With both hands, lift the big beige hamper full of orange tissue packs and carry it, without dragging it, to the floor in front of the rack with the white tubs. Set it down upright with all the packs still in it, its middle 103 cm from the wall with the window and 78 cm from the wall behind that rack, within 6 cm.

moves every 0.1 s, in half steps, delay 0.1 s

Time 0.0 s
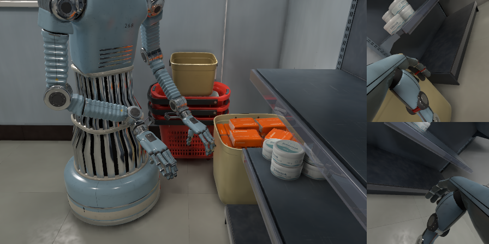C525 R480662489500600500571500429108t516523626i525655627m507655627r489656622l472656603e386586494 L520673551500600500429500571108t516477626i525345627m506345627r489344622l472344603e460571612

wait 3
Le492502496
hold
hold
Le491502495
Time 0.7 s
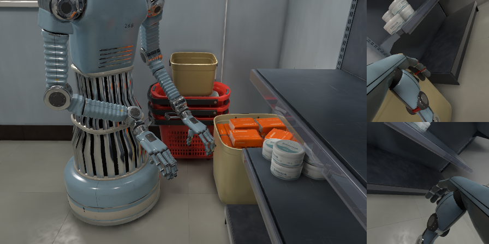C525 R480662489500600500571500429108t516523626i525655627m507655627r489656622l472656603e386586494 L520673551500600500429500570108t516477626i525345627m506345627r489344622l472344603e459571611

hold
Le491502495
hold
Le488504491
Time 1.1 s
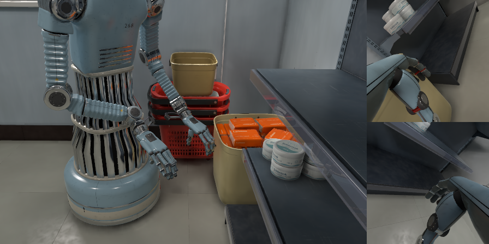C525 R480662489500600500571500429108t516523626i525655627m507655627r489656622l472656603e386586494 L520673551500600500429500571108t516477626i525345627m506345627r489344622l472344603e457572610

Le483506488
Le482506486
Le479506483
Le473510475
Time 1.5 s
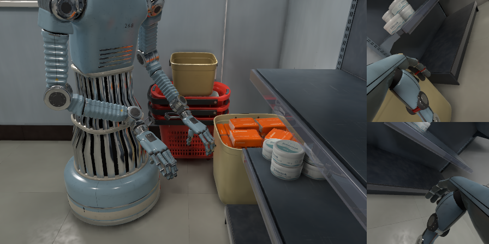C525 R480662489500600500571500429108t516523626i525655627m507655627r489656622l472656603e386586494 L520673551500600500429500571108t516477626i525345627m506345627r489344622l472344603e454573608

Le466514466
Le460516452
Le458518439
Le460520429
